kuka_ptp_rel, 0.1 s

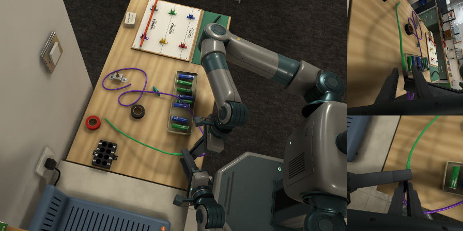R joints 94 16 -75 126 -100 93 103, 477 59 78, 30 26 -92, 14 -96 -23, 9. L joints 67 59 -65 141 -115 44 104, 506 73 74, 41 -78 -47, 7 -49 87, 34. Torso joints 547. Camera 545 418 1111, 3 -43 -90, -98 -21 7

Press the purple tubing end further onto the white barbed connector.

R: GRIP(0.0)
L: PTP_REL {A1 0.14, A2 1.08, A3 0.37, A4 0.45, A5 0.64, A6 -0.32, A7 -0.28}
